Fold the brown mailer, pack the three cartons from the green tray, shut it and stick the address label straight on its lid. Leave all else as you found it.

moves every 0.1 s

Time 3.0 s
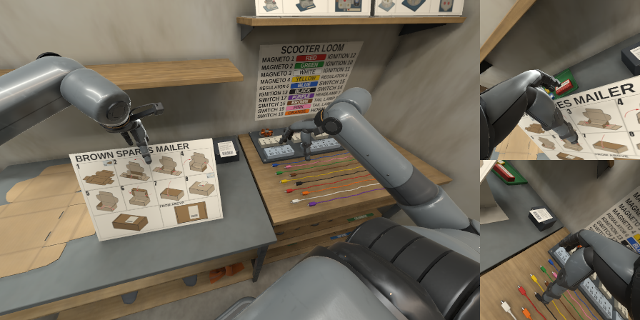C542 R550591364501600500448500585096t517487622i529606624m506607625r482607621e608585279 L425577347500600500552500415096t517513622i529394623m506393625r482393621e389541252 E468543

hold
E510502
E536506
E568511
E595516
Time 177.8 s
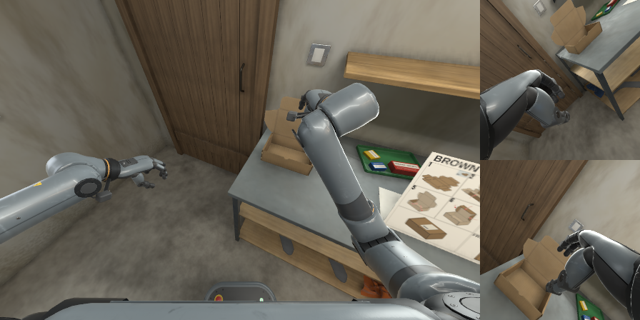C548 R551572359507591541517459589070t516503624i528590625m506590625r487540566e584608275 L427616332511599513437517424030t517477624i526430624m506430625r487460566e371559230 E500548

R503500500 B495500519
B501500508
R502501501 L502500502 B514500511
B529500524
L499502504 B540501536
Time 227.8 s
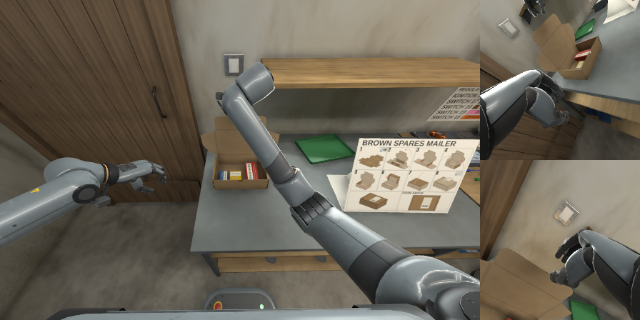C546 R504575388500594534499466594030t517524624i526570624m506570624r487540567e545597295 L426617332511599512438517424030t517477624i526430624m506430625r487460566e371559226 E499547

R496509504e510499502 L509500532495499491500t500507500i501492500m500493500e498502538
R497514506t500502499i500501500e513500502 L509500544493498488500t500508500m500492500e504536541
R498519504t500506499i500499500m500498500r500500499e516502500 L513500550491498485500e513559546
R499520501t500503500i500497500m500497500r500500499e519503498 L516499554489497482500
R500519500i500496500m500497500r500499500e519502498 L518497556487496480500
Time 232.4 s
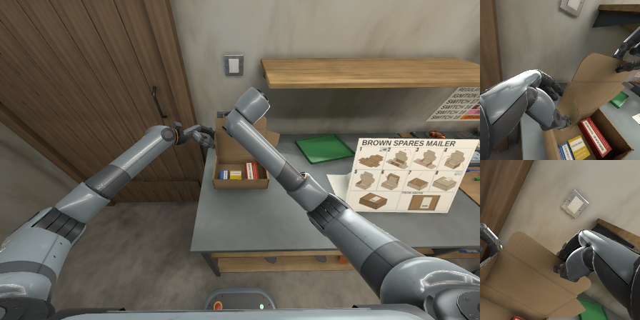C546 R503589390500594535499465594000t517540622i524553624m506553624r486543557e557599295 L470612386582557495492502400044t516484623i526424625m506424625r487460566e397590281 E499547

L512500502500493500500t502477496i499509499m500509498r500500497
L511500503500493500500t503474494i499512498m500512497r500500497e499500499
L510500504500495500500t503475492i499514497m500512496r500500497
L510500504i499510497r500500497
R501508501 L511500504t502493497m500506498r500500497
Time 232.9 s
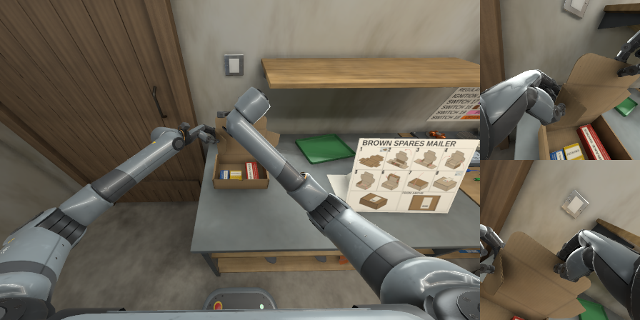C546 R504589390500594535499465594000t517540622i524553624m506553624r486543556e557599295 L474612388582558502501501400007t517458618i525435623m506435621r487460561e398590280 E499547

L511500504t502490497i499511498m500510498r500500497
L510500504t503488496i499511498m500511498
L510500504t503486495i499510498r500499498
L509500503t503487494r500499498
L509500502t503482492i499511497m500510497
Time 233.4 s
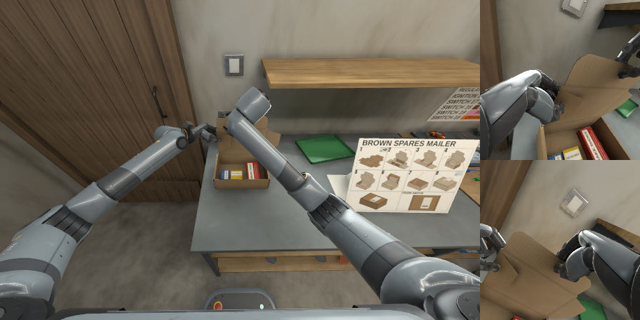C546 R505589391500594535500465594000t516540622i524553624m506553625r486543556e557599295 L476612390582558502501502400000t517456618i525441622m506440621r487459558e400590282 E499547

L509500502t504481491i499512496m500511496r500499499
L509501502t504479491i499513496m500512496
L509501501t505478490m500512496r500499499
Lt504480491i499512496m500511496r500499499
L509500500t503487495i499508497m500508497
R497507500t506526488i499485493m500484491 L508500499t502493497i500505498m500505498
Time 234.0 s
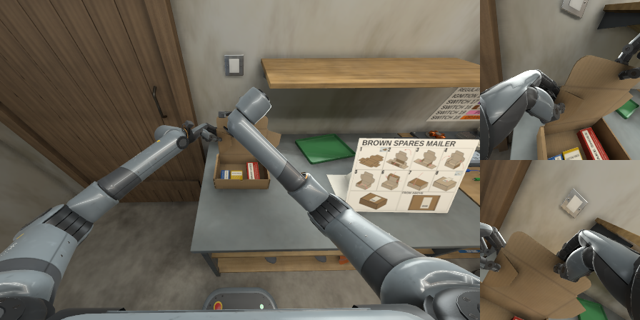C546 R505589391500594535500465594000t516540622i524553624m506553624r486543556e558599295 L476612390582558502502502400000t516457620i525441623m506441622r486457556e400590283 E499547

R497504500t502510497i500494498m500494497 L503499498500505500500t501497499i500502499m500502499
R497500500t500499500i500501500m500501500 L498497498500509500500t500500499i500499500m500499500
R496499501 L490495499500511500500t500501500
R497498501m500499500 L482493499500511499500
R499496499m500500499 L475493497500512499500t501499500i500501500m500500499
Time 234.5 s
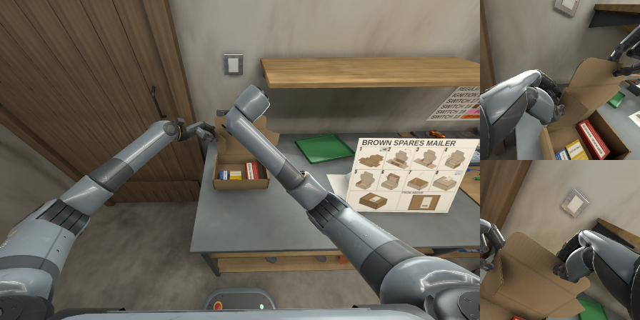C547 R503588390500594534499466594001t516537623i524555624m506555625r486543556e556598295 L471610388581557489486502401005t516460620i525438624m506439623r486457556e399587284 E499547

R500494499t500499499i500502499m500502499 L472492496500513501500t501501500i500498500m500497500
R500490499t500492500i501509500m500511499r500499503 L480481502502506509500t500512502i501491500m500492501r500501505
R501487500t500496500i500505500m500506500r500499505 L490466510505497519500t500514503m500493502e487467508
R501482499t500493501i501507501m500507501r500499505 L497451507508492524500t500512503i500495501m500495502r500501505
R502480497500500501500m500503500r500499505e504489508 L501443499510491525500r500501505
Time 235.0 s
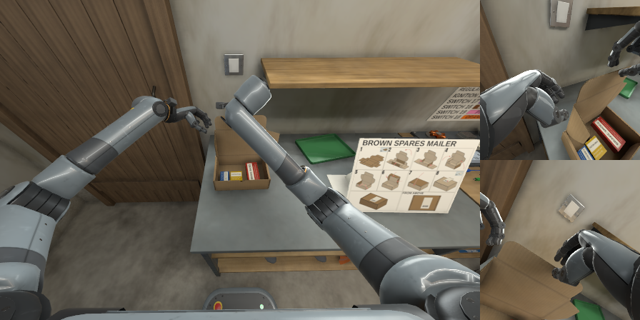C547 R503581390500594534499466594017t516530623i525563624m506564625r487542561e556596297 L463594390562578494484505401026t516473623i526430624m506431624r487459562e394575287 E499547

R506485482501498505500t500491500i501509500m500508500r500499505e513502498 L512443494511491525500t501504500r500501505
R514494466502497510500t500488500i501512500m500512500r500499504e519521481 L525449493511491525500t501502500m500499500r500501504
R527503456501496513500t500488500i501512500m500512500e525534466 L541460496512490524500
R541508455501496514500 L553470499514490522500
R551514463500495513500 L557484500513491519500
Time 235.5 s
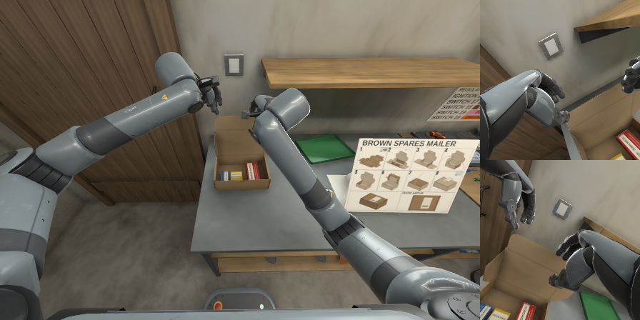C547 R516581371479591536501463593045t516516623i526577625m506578625r487541566e567607285 L480573389523595522497523403030t517476623i526430625m506430625r487460566e400561296 E499547

R555519473498494513500 L553496499512492517500
R555524490496492513500r500500501 L541505497511493515500
R553527508495491513500 L530508495509494512500
R547529526493491513500 L516506496506496507500
R539529540492491512500 L505503499
